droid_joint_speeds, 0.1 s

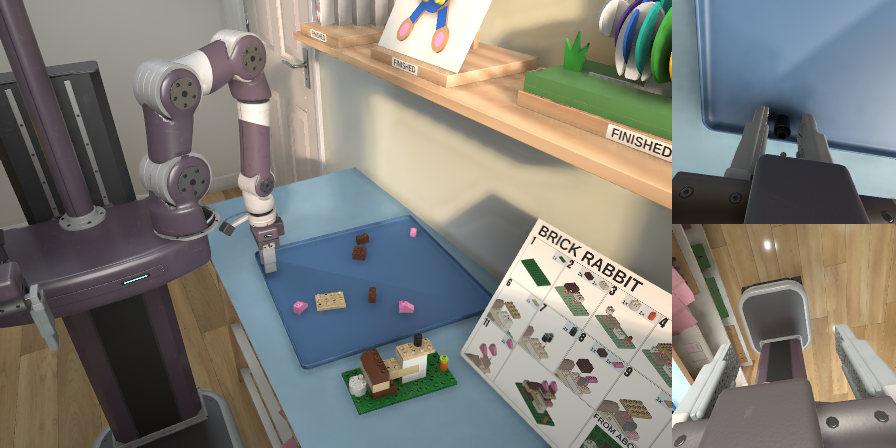R joints -18 4 5 125 0 46 18, 335 -97 260, 0 0 -100, 0 -100 0, 94. L joints 113 9 60 118 0 -7 -28, -14 361 23, 0 0 -100, 100 -8 0, 30. Torso joints 675. Base. Camera 974 114 742, -78 34 -52, 43 90 -5

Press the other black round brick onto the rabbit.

[0.00, 0.00, 0.00, 0.00, 0.00, 0.00, 0.00, 0.00, 0.00, 0.00, 0.00, 0.00, 0.00, 0.00, 0.00, 1.00, 0.000, 0.000, 0.000, 0.00]
